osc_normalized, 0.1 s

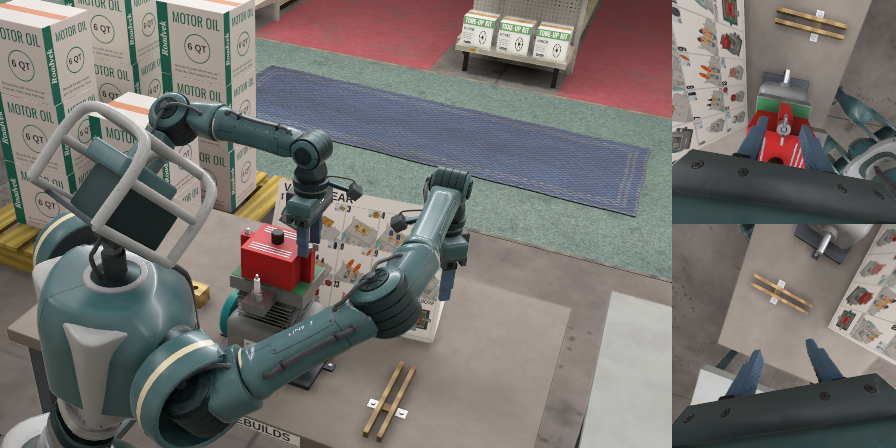R 560 -198 302, 0 0 -100, 34 94 0, 60. L 433 33 305, 0 0 -100, -87 -48 0, 44. Base. Camera -318 -991 1165, 52 66 -54, 80 -60 5

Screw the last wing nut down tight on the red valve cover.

[0.000, 0.000, 0.000, 0.000, 0.000, 0.000, -0.08, 0.000, 0.000, 0.000, 0.000, 0.000, 0.000, 0.91, 0.000, 0.000, 0.000]
